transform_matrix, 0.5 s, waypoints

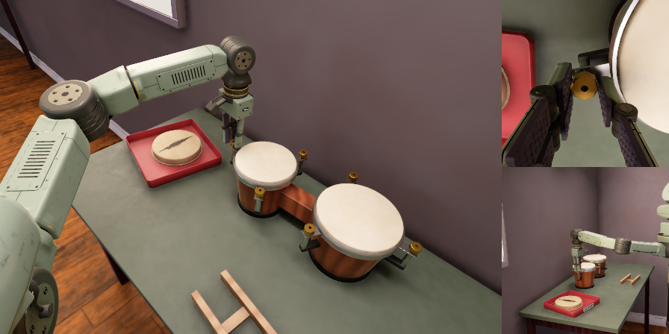R 799 -210 175, 0 0 -100, -71 -71 0, 24. Base. Camera 122 -303 697, 74 4 -68, 12 -99 7
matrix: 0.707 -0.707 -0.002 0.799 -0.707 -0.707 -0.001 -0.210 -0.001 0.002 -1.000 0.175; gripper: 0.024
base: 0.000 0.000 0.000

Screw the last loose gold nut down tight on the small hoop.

matrix: 0.809 -0.588 -0.002 0.800 -0.588 -0.809 -0.001 -0.210 -0.001 0.002 -1.000 0.175; gripper: 0.039
